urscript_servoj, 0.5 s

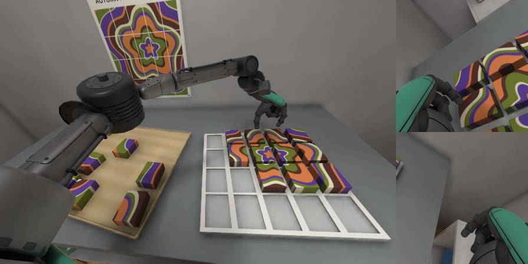R joints 152 91 -107 117 88 -87 27, 450 -380 225, 0 1 -100, 100 0 0, 40, tips 15 9 124, 15 84 125, 6 44 74, -9 40 66, -21 39 60. L joints 110 21 -96 64 112 -56 -23, 648 4 83, 0 1 -100, -48 88 1, 39, tips 15 -9 124, 15 -84 126, 6 -43 69, -10 -41 60, -22 -39 54. Torso joints 184. Base. Head 24 26. Camera 173 36 384, 72 37 -59, 40 -91 -8
servoj([2.6485, 1.5837, -1.8600, 2.0394, 1.5435, -1.5168, 0.4630]) # right
rq_move(149) # right
set_thumb([0.015, 0.009, 0.124]) # right
set_index([0.015, 0.084, 0.125]) # right
set_middle([0.006, 0.044, 0.074]) # right
set_ring([-0.009, 0.040, 0.066]) # right
set_little([-0.021, 0.039, 0.060]) # right
servoj([1.9122, 0.3745, -1.6792, 1.1147, 1.9505, -0.9767, -0.4051]) # left
rq_move(150) # left
set_thumb([0.015, -0.009, 0.124]) # left
set_index([0.015, -0.084, 0.126]) # left
set_middle([0.006, -0.043, 0.069]) # left
set_ring([-0.010, -0.041, 0.060]) # left
set_little([-0.022, -0.039, 0.054]) # left
set_torso([0.184])
set_base([0.000, 0.000, 0.0000])
set_head([0.4180, 0.4540])

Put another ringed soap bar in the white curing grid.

servoj([2.6499, 1.5830, -1.8582, 2.0388, 1.5442, -1.5188, 0.4630]) # right
rq_move(150) # right
set_middle([0.006, 0.043, 0.074]) # right
set_ring([-0.009, 0.040, 0.065]) # right
servoj([2.1551, 0.8033, -1.9385, 1.6221, 1.6276, -0.8599, 0.3465]) # left
rq_move(152) # left
set_thumb([0.015, -0.010, 0.124]) # left
set_index([0.016, -0.084, 0.126]) # left
set_middle([0.006, -0.043, 0.074]) # left
set_ring([-0.010, -0.040, 0.065]) # left
set_little([-0.022, -0.040, 0.058]) # left
set_base([0.000, 0.000, -0.0002])
